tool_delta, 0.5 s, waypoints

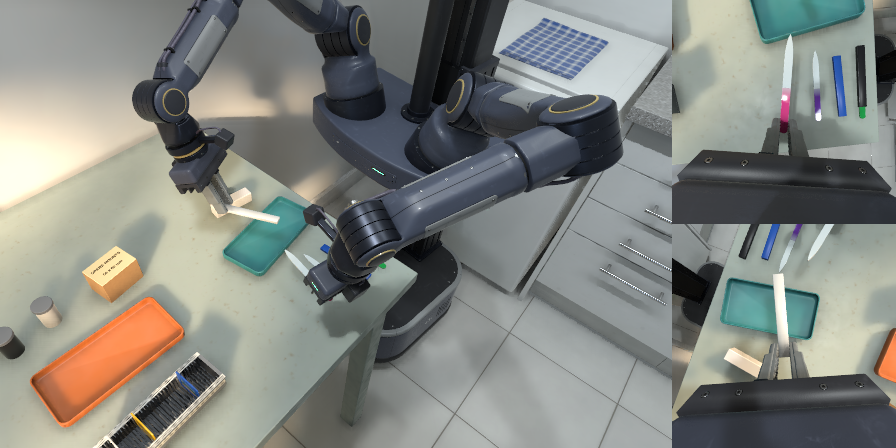R -185 637 633, 35 93 -9, -25 0 -97, 15. L 21 657 449, -20 95 23, 78 1 62, 11. Camera 1516, 4 73 68, 100 -5 0

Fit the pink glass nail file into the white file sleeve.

R499500500500500500485 L542591494517501445489
